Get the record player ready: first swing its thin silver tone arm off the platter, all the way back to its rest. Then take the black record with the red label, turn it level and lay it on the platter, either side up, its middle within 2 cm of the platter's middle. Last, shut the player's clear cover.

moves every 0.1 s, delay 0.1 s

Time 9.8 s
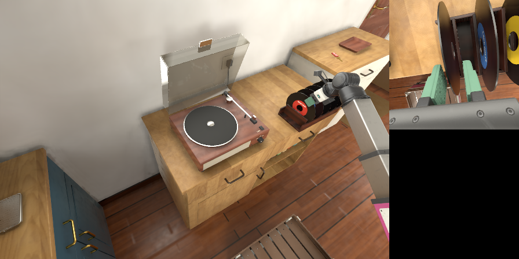C550 R644664438480591537587500549028e656627396

hold
R500499500
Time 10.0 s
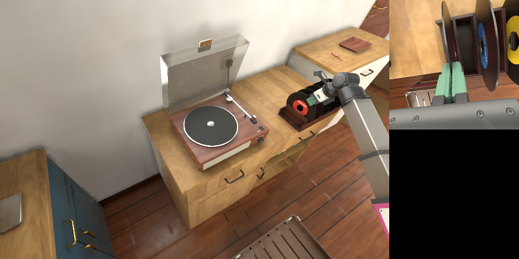C550 R644664438480591537587500549002e655627396

hold
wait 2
R499484500
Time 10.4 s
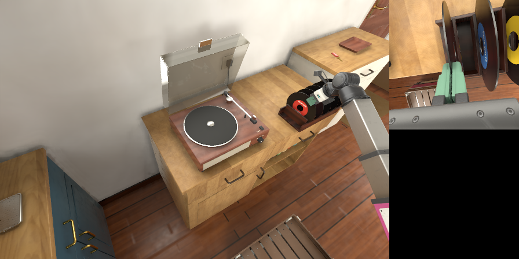C550 R644664438480591537587500549001e656627396

R499467500
R497452500500501502500
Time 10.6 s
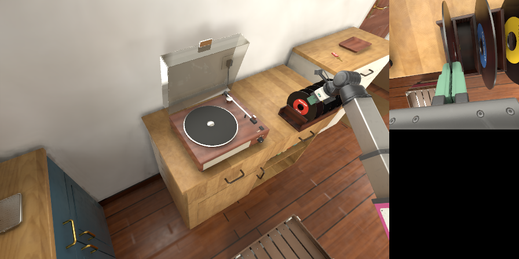C550 R644660438479591537587500549001e655626396

R492448498499502504500
R477450493498505509500
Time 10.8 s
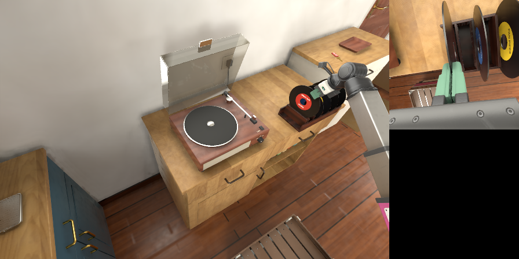C550 R643650438479590537588501548002e655617396

R461457489497508515500
R451467486497509518500
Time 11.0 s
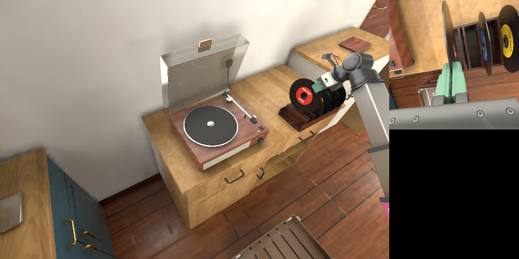C550 R638641436474589536589508544002e654608396

R448474485497509518500
R445482483496509518500
